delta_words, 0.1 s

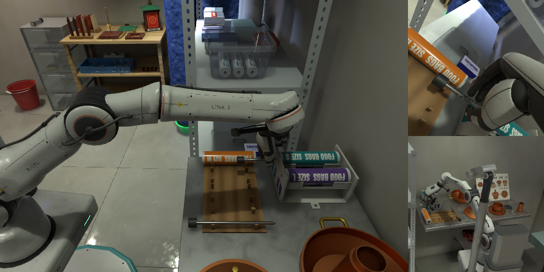R 200 573 662, 17 99 0, 2 0 100, 21, tips 22 45 177, 33 88 178, 9 88 178, -14 58 87, -31 56 79. Base. Camera 653, -1 59 81, 100 1 0

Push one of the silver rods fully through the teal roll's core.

R left 4 up 12 tipright 2 open 1t500500500i500500500m500500500r500500503l501500504 B500500500
